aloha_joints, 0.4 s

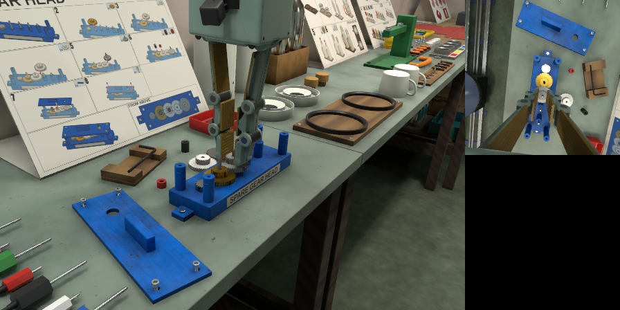R joints -20 60 93 0 27 -71, 814 291 68, 0 0 -100, 100 2 0, 21. Torso joints 233. Base. Camera 464 774 331, 53 -73 -42, -80 -60 4
[-0.355, 1.048, 1.627, 0.003, 0.468, -1.237, 0.12, 0.233, 0.000, 0.000, 0.000]

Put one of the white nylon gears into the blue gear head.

[-0.355, 1.048, 1.628, 0.003, 0.468, -1.237, 0.22, 0.233, 0.000, 0.000, 0.000]
